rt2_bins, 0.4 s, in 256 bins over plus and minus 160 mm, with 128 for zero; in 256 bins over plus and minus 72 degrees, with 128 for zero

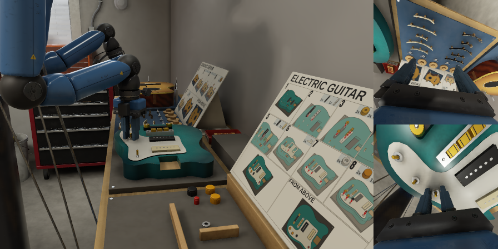R 298 -77 940, 0 0 -100, 77 -64 0, 24. L 352 286 1056, 37 0 -93, 0 100 0, 94. Base. Camera 151 -1036 1260, 32 90 -28, 94 -33 1

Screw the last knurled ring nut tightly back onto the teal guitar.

0 128 127 145 128 128 128 182 128 128 128 128 128 128 0 128 128 128
